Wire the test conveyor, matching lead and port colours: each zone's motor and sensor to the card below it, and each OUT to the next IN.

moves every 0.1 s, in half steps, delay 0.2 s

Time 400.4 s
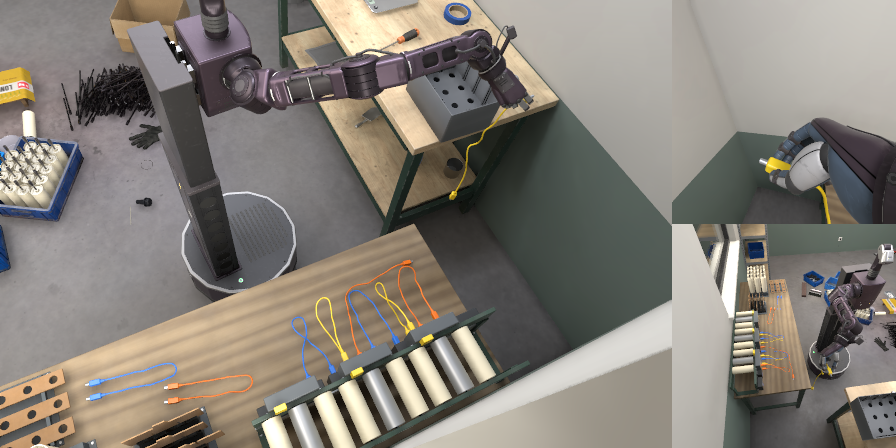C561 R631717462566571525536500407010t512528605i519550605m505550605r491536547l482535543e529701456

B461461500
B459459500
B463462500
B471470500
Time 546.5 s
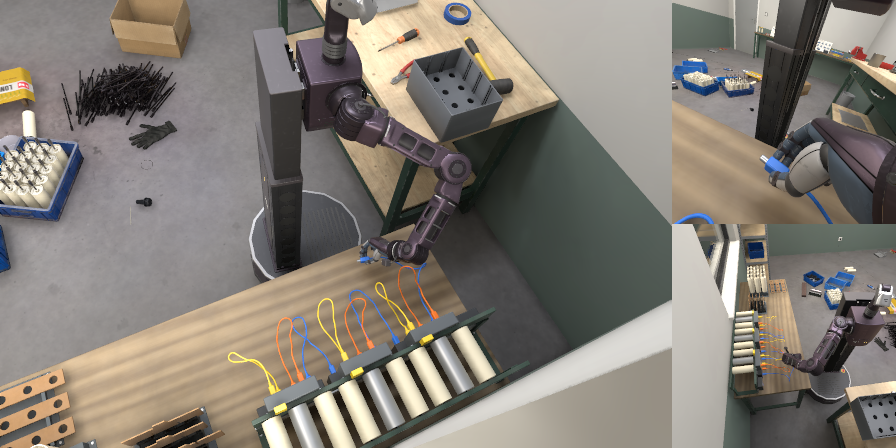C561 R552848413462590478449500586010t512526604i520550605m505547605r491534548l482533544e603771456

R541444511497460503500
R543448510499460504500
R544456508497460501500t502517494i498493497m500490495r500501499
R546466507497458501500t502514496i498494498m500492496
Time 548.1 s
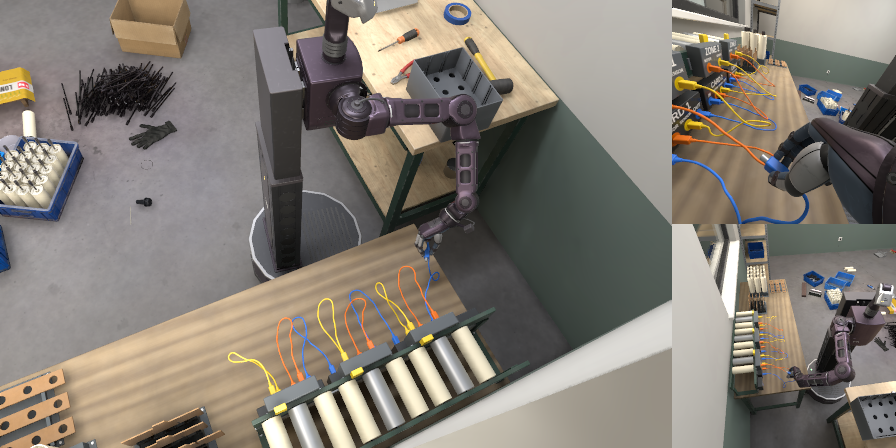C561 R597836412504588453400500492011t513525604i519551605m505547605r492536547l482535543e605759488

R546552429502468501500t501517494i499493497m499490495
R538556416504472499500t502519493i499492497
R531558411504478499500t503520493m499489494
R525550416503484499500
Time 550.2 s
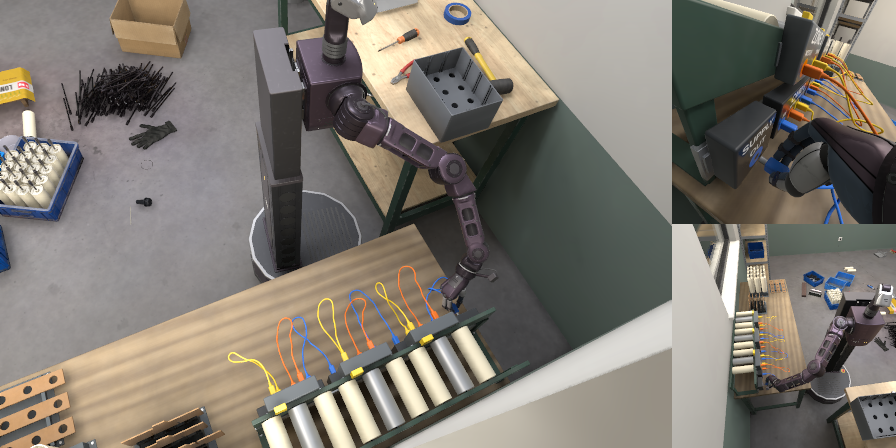C561 R619857376522591464414500448011t512525604i519550605m506548605r492536547l482535543e600781453

hold
hold
Rt504517494m499490495
Rt504519493i499494498m498489494
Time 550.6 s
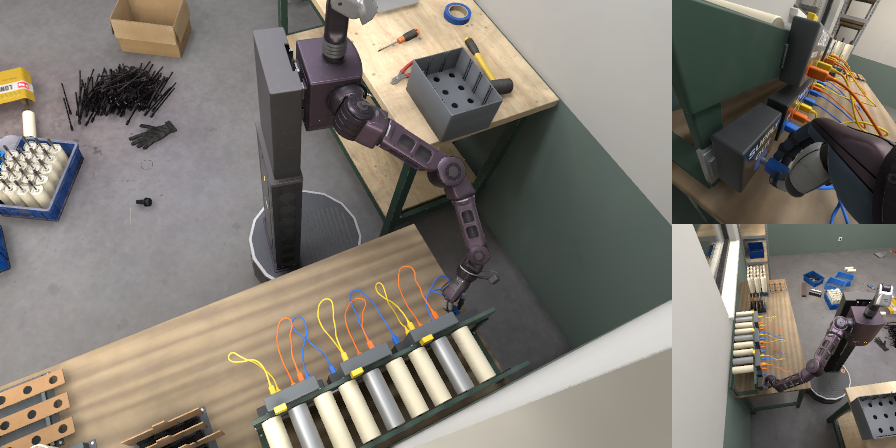C561 R620857374522591464415500448011t511525604i519550605m506548605r492536547l482535543e599782451

Rt504520492i499493498m498488494
R501500498t505525489i499490496m498486492
R504500495t505526489i499489496m500485492
R507500492t505526489m499484492
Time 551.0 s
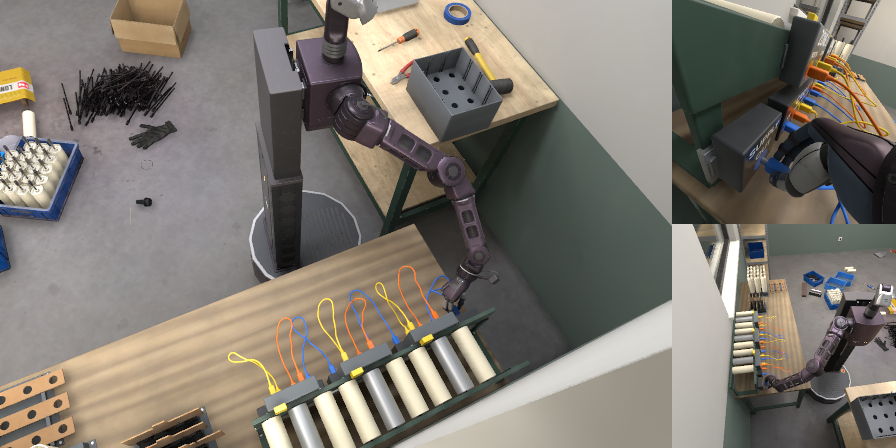C561 R620857374522591464415500448010t511526604i519550605m504548605r492536547l482535543e599782451

R510500489
R511500487
R511500487
R511502485
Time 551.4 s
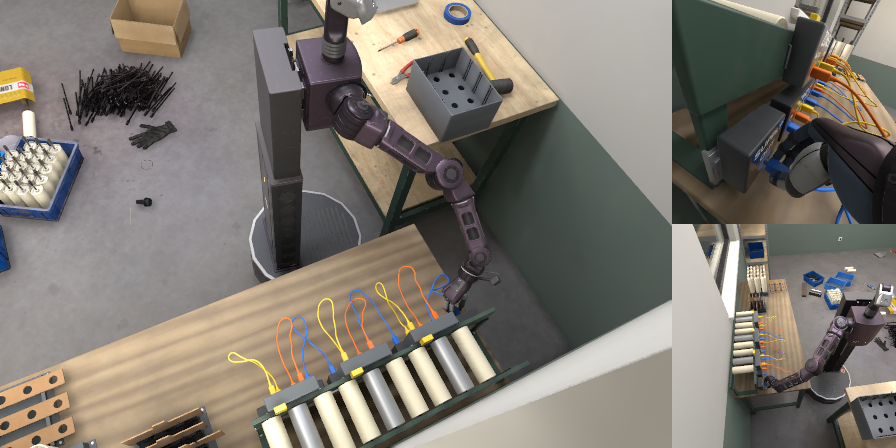C561 R621857373522591464414500448009t511526604i520550605m504547605r492536547l482535543e597783448

R512502489
R511502491t506526489i498488496m500486493
hold
hold
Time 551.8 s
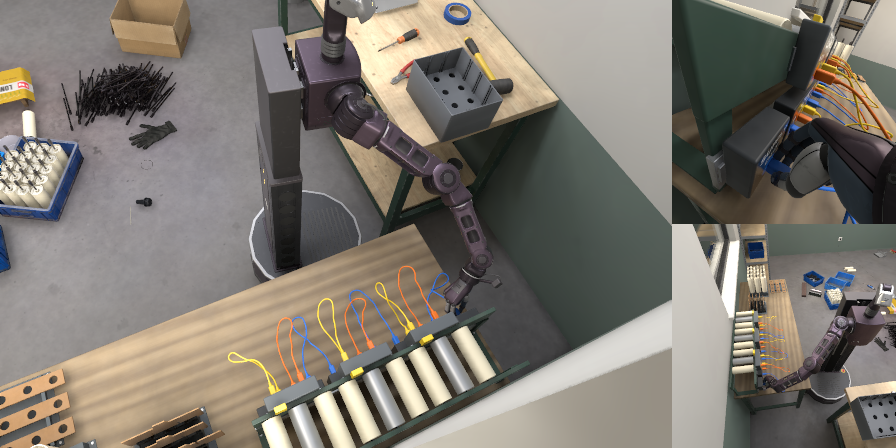C561 R621857372521591464414500449009t510527604i519549605m504548605r492536547l482535543e596784445

hold
R506502500t503514496i499494498m498492497
R504502508t500501500i500501500m499500500
R504502508t500498500i500502500m500502500
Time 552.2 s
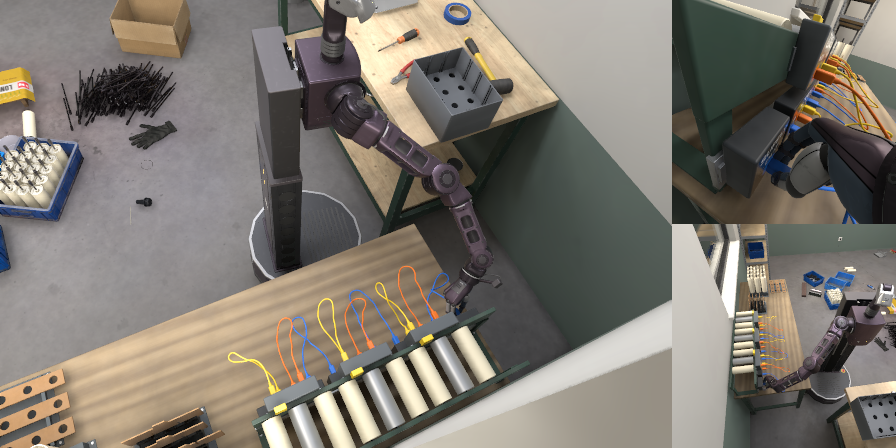C561 R621857372521591464414500449009t510527604i519549605m507548605r492536547l482535543e596784445

R504500508t499496500i500504500m500503500
R499486508t500494500i500504500m500507499r500500501l500500501
R496470511t502497501i500504500m499507499r500499505l501498502
R493452516m498505499r500499504l500499504
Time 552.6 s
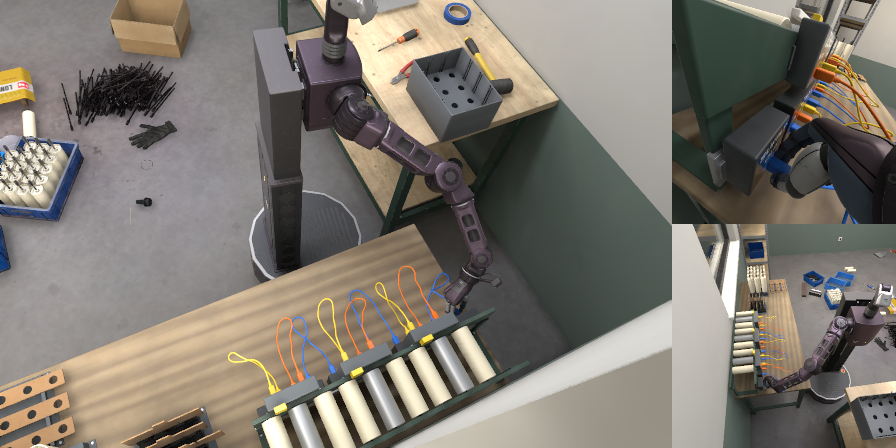C561 R622857372522591464414500448017t510524604i519554606m507553606r492536547l482535543e598782449

R489438522i501501500m499501500l500499503
R486422525t501501500m499499500r500498503
R484410529m500498500l500500501
R484400529r500499503l500500501
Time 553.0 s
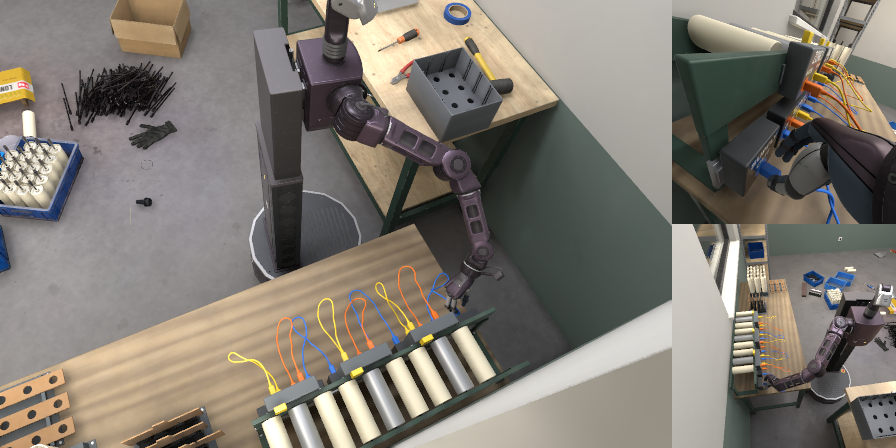C561 R621848375522591464415500448023t512522605i519557606m506558605r492535551l482533546e602775455

R484400530t501500500l500500501
R484400530r500501502l501500503
R484400530
R484398530
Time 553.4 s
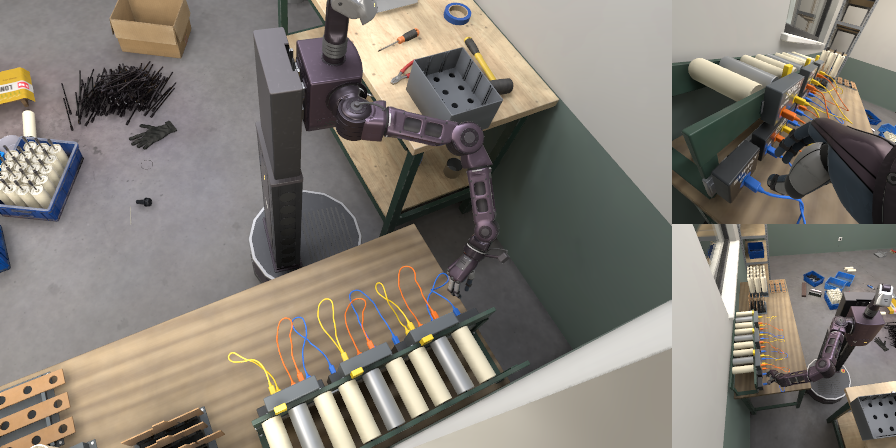C561 R618829381523591464415500448022t512522605i520557606m506556605r492533554l482533547e607757465

R484400530
R484398530
R482400528
R482402528
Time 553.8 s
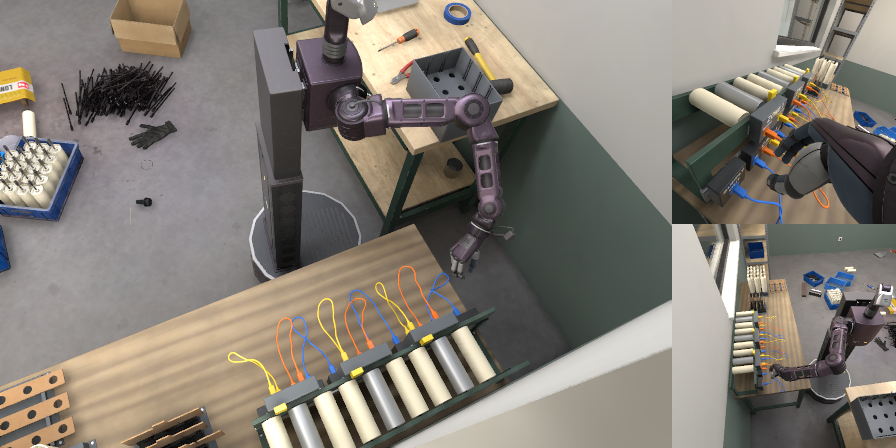C561 R615809387523591464415500448022t513522605i520557606m506556605r492534555l482533550e606739473

R484406529
R487416527
R489430522
R491446516
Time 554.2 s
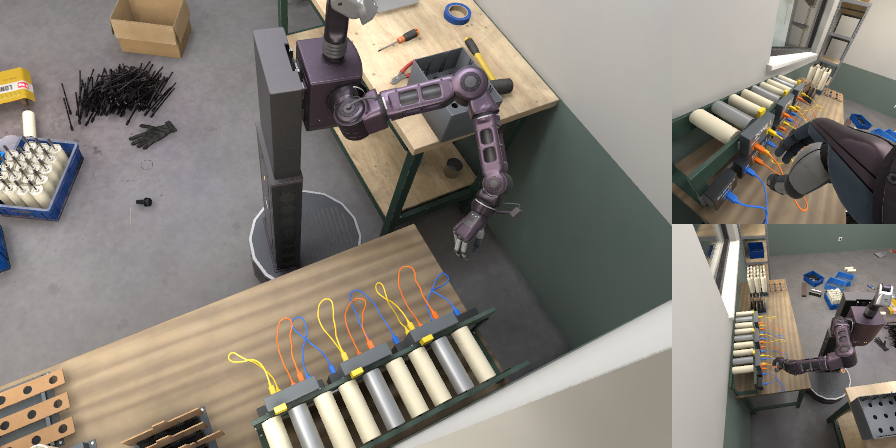C561 R612787393522591464415500448022t513522605i520557606m506556605r492534555l482533550e599723483

R492460512
R496478507
hold
hold
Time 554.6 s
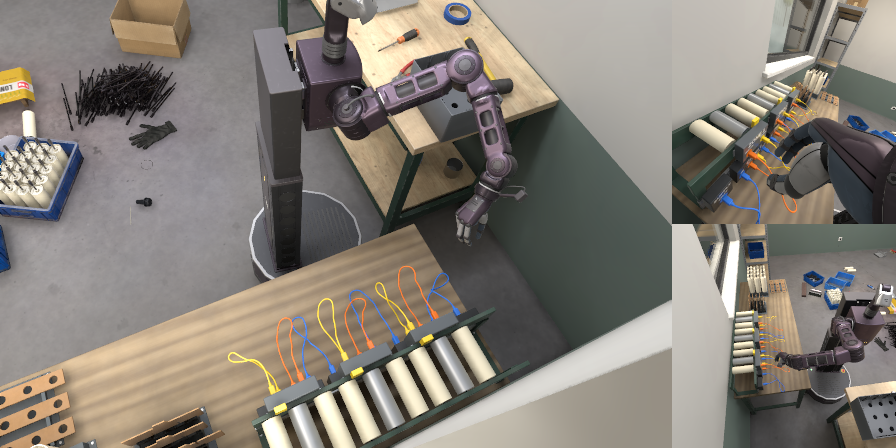C561 R610777396522591464415500448022t513522605i520557606m506556605r492534555l482533550e597718485

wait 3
R497498503
hold
R497498503
hold
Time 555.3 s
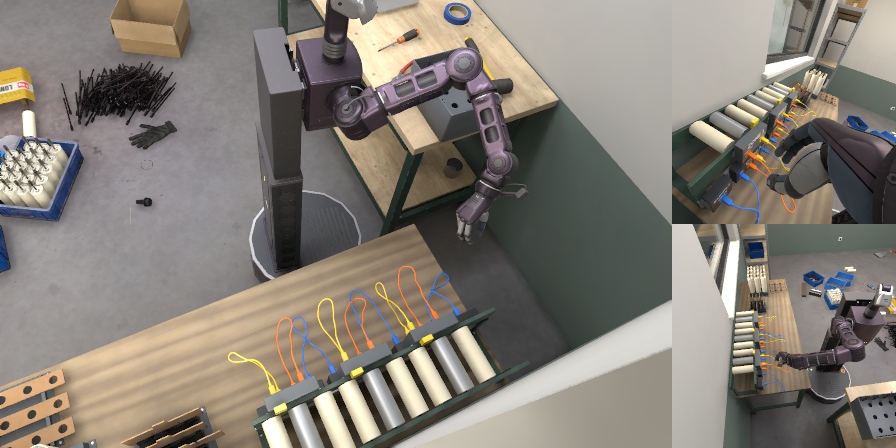C561 R610776396522591464415500448022t513522605i520557606m506556605r492534555l482533550e597718486

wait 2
B499500505
B498500513
B496500523
B495500532
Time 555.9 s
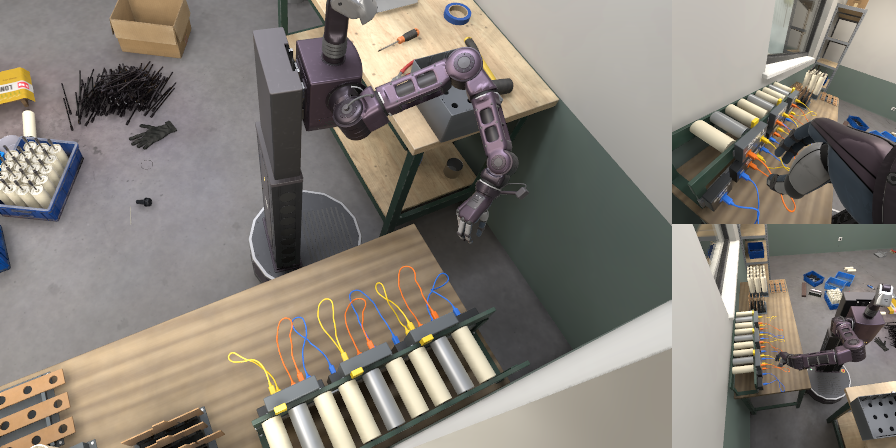C561 R611776397522591464415500447022t513522605i520557606m506556605r492534555l482533550e597718486

B494500541
B493500549
B492501557
B491501564
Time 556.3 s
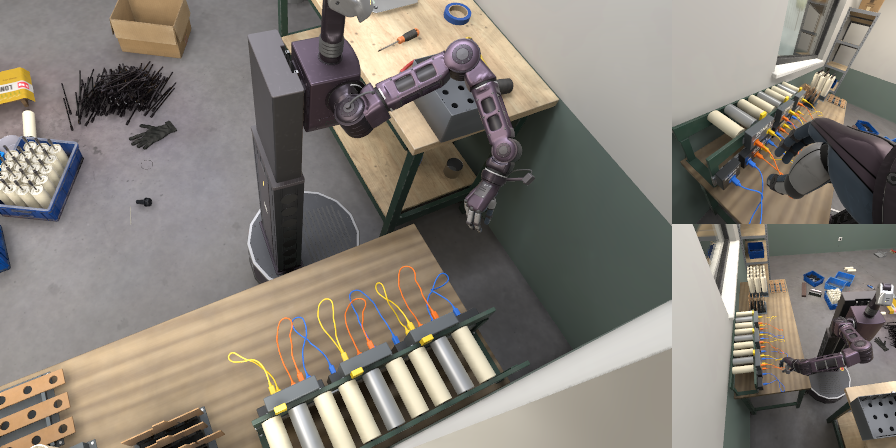C561 R619776408526591466421500439022t513522605i520557606m506556605r492534555l482533550e596718494

B490500571
B489500575
B488500579
B487500583
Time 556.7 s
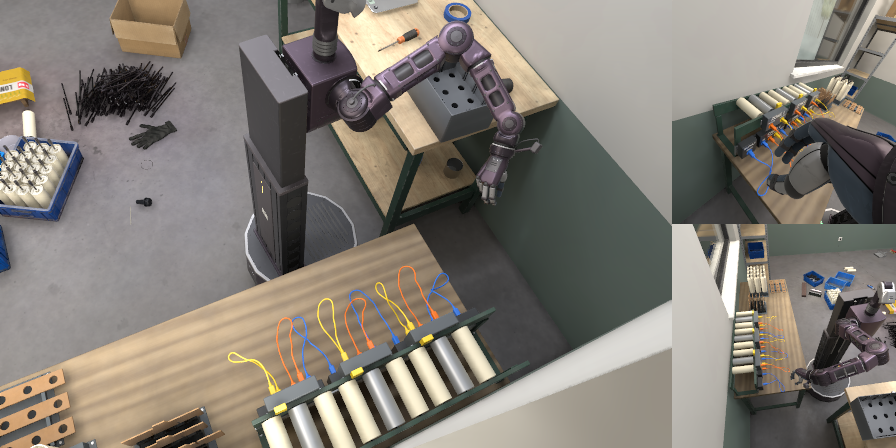C561 R631776431532591472433500426022t513522605i520557606m506556605r492534555l482533550e593718510

B487500584
B487500587
B488500587
B488500584
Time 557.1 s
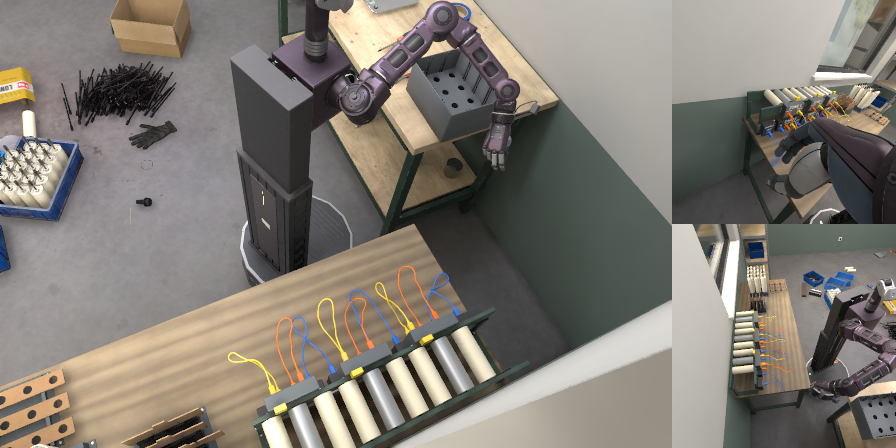C561 R641776466538591481456500410022t513522605i520557606m506556605r492534555l482533550e581718534

B488500583
B488500579
B489500575
B490500570
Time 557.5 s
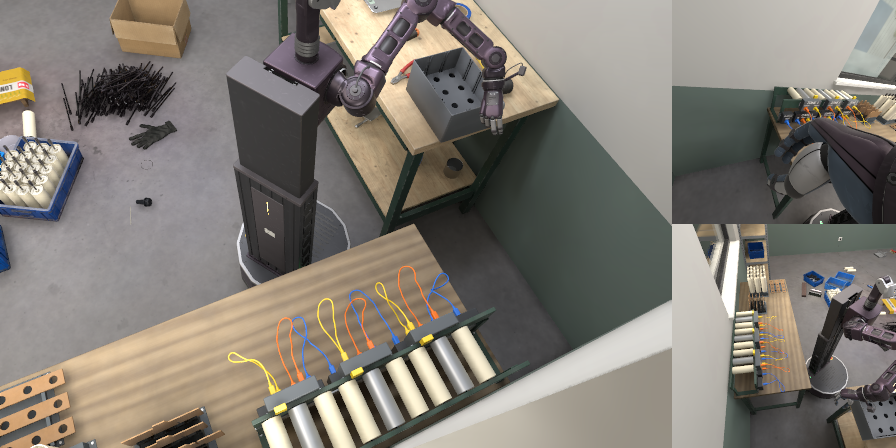C561 R642776495541591490475500403022t513522605i520557606m506556605r492534555l482533550e571718547

B491500564
B492500556
B493501548
B494501540
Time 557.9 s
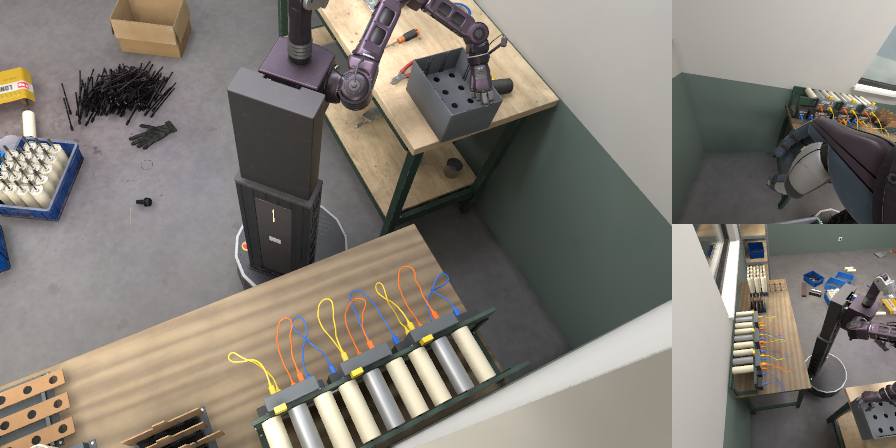C561 R637776521542591498495500400022t513522605i520557606m506556605r492534555l482533550e557718559

B495500531
B497500522
R499500497 B498500513
hold
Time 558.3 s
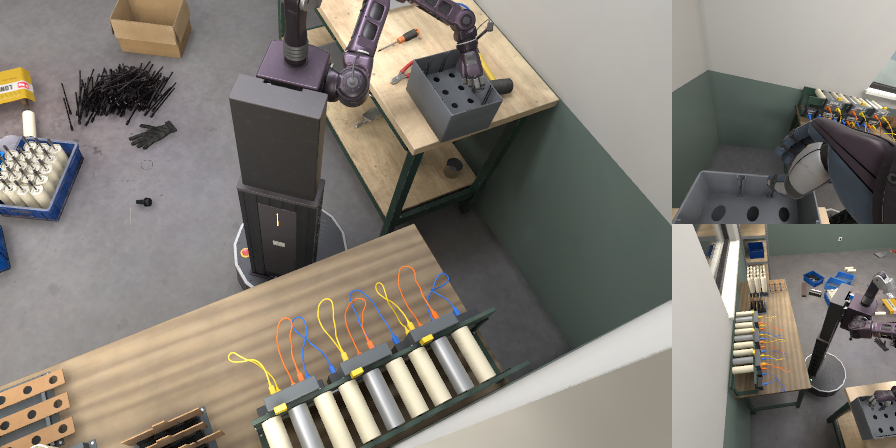C561 R632776535542591502506500400022t513522605i520557606m506556605r492534555l482533550e547718565

hold
hold
R492500491503496503500
R487502483506492508500
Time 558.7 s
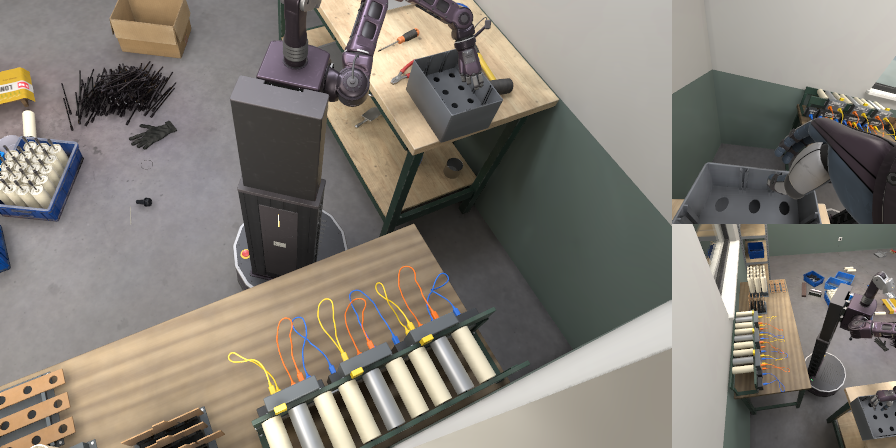C561 R632776537542591503507500400022t513522605i520557606m506556605r492534555l482533550e546718566

R481502473508490513500
R479504468511486518500
R474504464512482521500
R471506461512480523500
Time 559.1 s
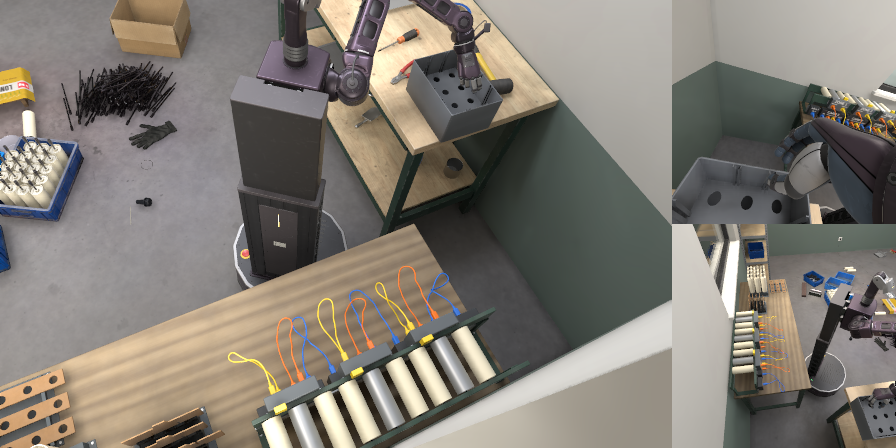C561 R629777534536593509512505401022t513522605i520557606m506556605r492534555l482533550e546713563

R471506459511478525500
R471508459511478525500
R473508460511478525500
R473508462511478525500
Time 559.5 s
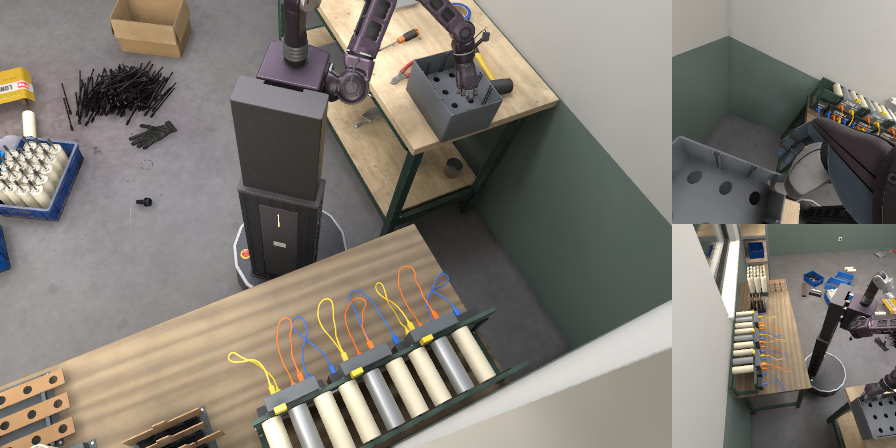C561 R623778526518596521525516405022t513522605i520557606m506556605r492534555l482533550e550701552

R474506464509478524500
R473510466507478523500
R478520472504482520500
R482534477503486516500
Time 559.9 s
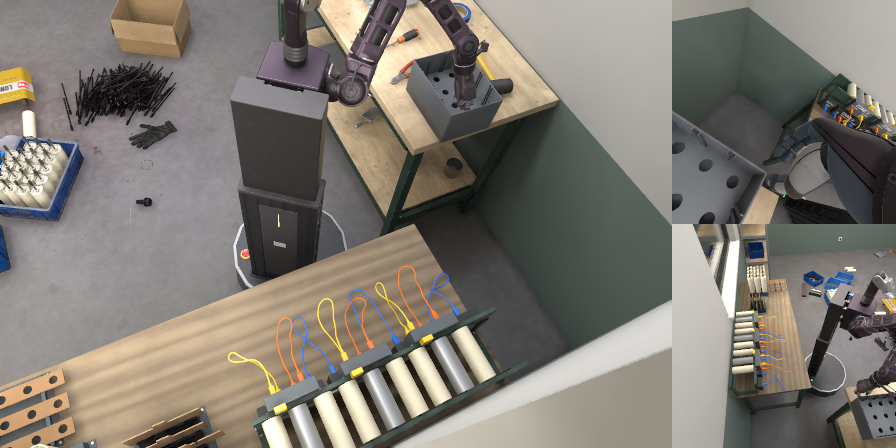C561 R617780519497596529536528411022t513522605i520557606m506556605r492534555l482533550e555691537

R489538488501492509500
R495534496501496503500
R498520499
hold
